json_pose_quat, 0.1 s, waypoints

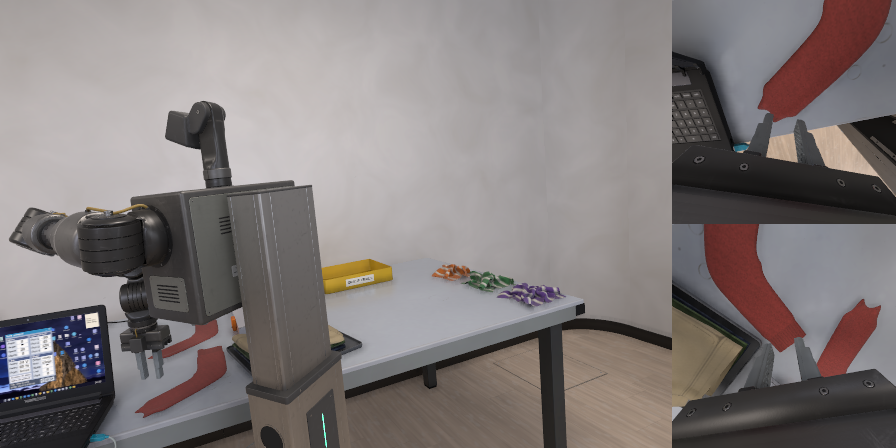R 399 -147 126, 0 0 -100, 89 45 0, 30. L 277 110 95, 0 0 -100, -89 -45 0, 30. Base. Camera -682 650 545, 53 -84 -12, -84 -52 -11
{"right": {"position": [0.399, -0.147, 0.126], "rotation": [0.001, 0.525, 0.851, 0.001], "gripper": 0.030}, "left": {"position": [0.277, 0.110, 0.095], "rotation": [0.000, -0.851, 0.525, 0.000], "gripper": 0.030}, "base": [0.000, 0.000, 0.000]}

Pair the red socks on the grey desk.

{"right": {"position": [0.399, -0.145, 0.127], "rotation": [0.002, 0.522, 0.853, 0.001]}, "left": {"position": [0.275, 0.111, 0.095], "rotation": [0.000, -0.852, 0.524, -0.001]}, "base": [0.010, 0.000, -0.049]}
